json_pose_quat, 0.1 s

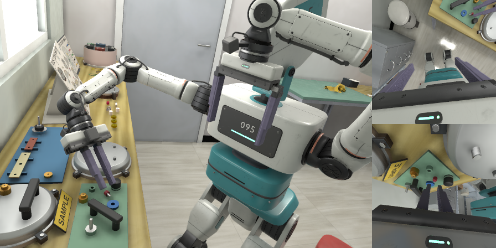R 477 -222 852, -4 72 -69, -100 -5 0, 21. L 303 36 1103, 0 0 -100, 0 -100 0, 128. Base. Camera 839 306 1360, -72 -56 -42, -66 73 16
{"right": {"position": [0.477, -0.222, 0.852], "rotation": [0.269, -0.667, 0.634, 0.284], "gripper": 0.021}, "left": {"position": [0.303, 0.036, 1.103], "rotation": [0.001, 1.000, 0.000, 0.000], "gripper": 0.128}, "base": [0.000, 0.000, 0.000]}

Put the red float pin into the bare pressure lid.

{"right": {"position": [0.478, -0.222, 0.849], "rotation": [0.286, -0.644, 0.650, 0.285]}}
